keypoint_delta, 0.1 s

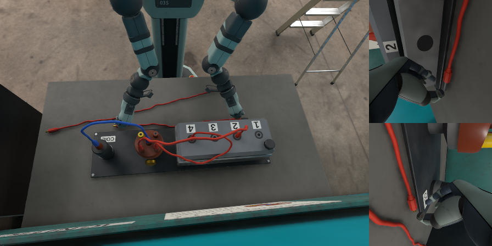R -213 787 316, -63 77 -6, 9 0 -100, 11, tips 13 23 105, 13 56 105, 6 37 63, -8 34 56. L 299 783 373, 64 76 6, -9 0 100, 12, tips 13 -22 104, 13 -56 105, 5 -37 62, -8 -34 55. Base. Camera 829, 7 92 37, 100 -7 0

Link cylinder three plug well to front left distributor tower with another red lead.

R500502499t500500500i500501500r500500500 L500502490502500500502500500t500500500i500500500m500500500r500500500 B500500500
